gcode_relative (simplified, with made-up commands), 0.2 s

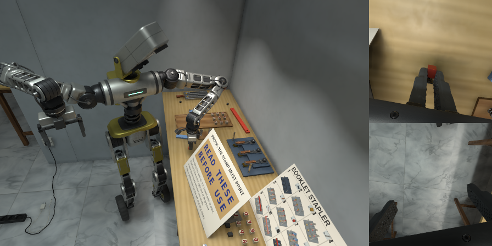R 317 -340 421, 0 0 -100, 0 100 0, 110. L 258 254 60, 0 0 -100, -89 45 0, 12. Base. Camera 1068 -269 1009, -67 39 -63, 48 88 4

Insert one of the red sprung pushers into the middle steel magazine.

T2 G91 G1 X-3.9 Y26.7 Z17.5 A0.0 B0.0 C0.0 S8.0
